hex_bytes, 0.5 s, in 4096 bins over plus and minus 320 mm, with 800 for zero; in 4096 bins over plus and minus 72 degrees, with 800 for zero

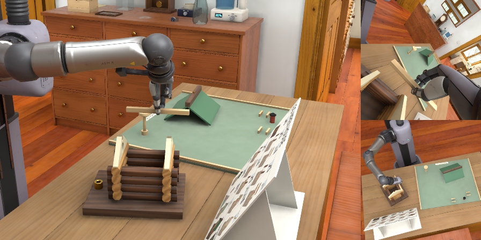R -47 420 1092, 0 100 0, 11 0 99, 7, tips 12 28 105, 20 48 105, 5 48 105, -9 35 48. Base. Camera 643, 1 38 92, 100 -2 0

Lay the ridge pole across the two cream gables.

8566FC8B38038017BFFFF800800800800800800800800800800800800800800800
